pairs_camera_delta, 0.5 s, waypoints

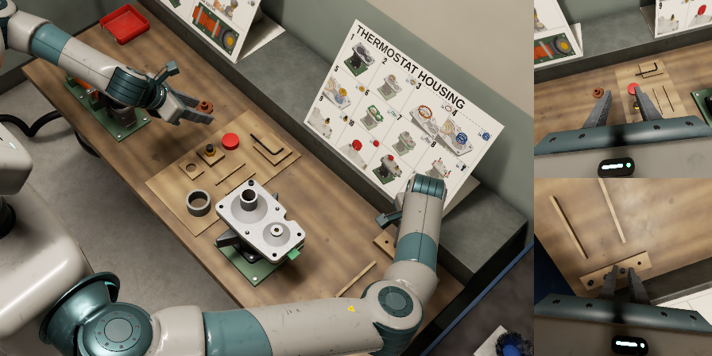R 318 170 1503, -1 54 84, -21 -83 52, 24. L -165 -166 1578, 52 11 85, 58 68 -44, 54. Base. Camera 2234, 0 -54 -84

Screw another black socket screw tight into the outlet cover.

R: position x=-3 y=-12 z=-22 grip=-24 | L: position x=+0 y=+0 z=+0 | base forward=+0 left=+0 turn_left=+0.0
